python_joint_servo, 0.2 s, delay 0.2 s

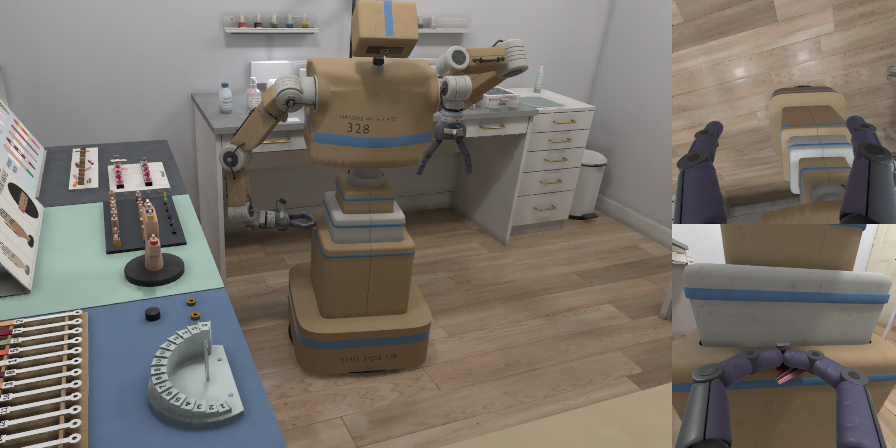R joints -13 40 -55 58 -53 65 42, -17 -170 500, 11 99 -5, 99 -11 0, 0, tips 0 -9 130, 0 6 131. L joints 132 14 -100 99 -84 33 -96, 385 136 846, 0 0 -100, 0 -100 0, 126, tips 0 75 146, 0 -74 147. Torso joints 273. Base. Camera 1880 -472 1412, -89 18 -43, 17 98 5
right.servo_j([-0.224, 0.696, -0.957, 1.011, -0.930, 1.128, 0.735])
right.gripper.move(0.000)
right.move_thumb(0.000, -0.009, 0.130)
right.move_index(0.000, 0.006, 0.131)
left.servo_j([2.310, 0.243, -1.749, 1.727, -1.459, 0.576, -1.680])
left.gripper.move(0.126)
left.move_thumb(0.000, 0.075, 0.146)
left.move_index(0.000, -0.074, 0.147)
torso.move(0.273)
base.move(0.000, 0.000, 0.000)

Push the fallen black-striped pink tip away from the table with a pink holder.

right.servo_j([-0.220, 0.703, -0.943, 1.030, -0.943, 1.100, 0.748])
right.move_thumb(0.000, -0.007, 0.129)
right.move_index(0.000, 0.004, 0.130)
